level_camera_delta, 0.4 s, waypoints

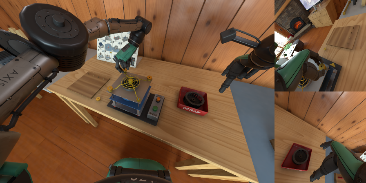R 348 253 272, 0 100 0, 63 0 78, 96, tips 15 -12 123, 23 106 124, 6 106 126, -10 40 66, -22 39 60. L -74 306 439, 1 100 2, 86 -1 52, 19, tips 15 -30 124, 24 -64 125, 6 -65 125, -10 -43 56, -22 -41 51. Base. Head 4 41. Camera 481, -1 75 66, 100 1 0

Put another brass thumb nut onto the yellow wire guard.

R500500500t500500500i500500500m500501500r500500500l500500500 L499505499500500500485t501488497i498506498m500506498r500500500l501501501 B500500500
